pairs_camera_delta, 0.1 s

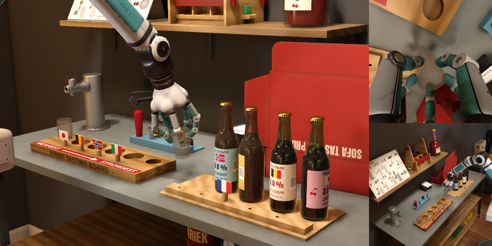R -12 29 1486, 27 86 43, 89 -40 23, 45, tips 0 -31 146, 27 -9 146, 18 24 146, -18 24 146, -29 -10 146. Camera 510, -2 -97 -24

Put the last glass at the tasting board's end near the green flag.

position x=-45 y=-8 z=+28 rotation rx=-0.4 ry=-0.1 rz=+0.4 grip=-15 thumb thumb_x=+0 thumb_y=+12 thumb_z=-5 index index_x=-17 index_y=+6 index_z=-8 middle middle_x=-11 middle_y=-14 middle_z=-8 ring ring_x=+11 ring_y=-14 ring_z=-8 little little_x=+17 little_y=+6 little_z=-8
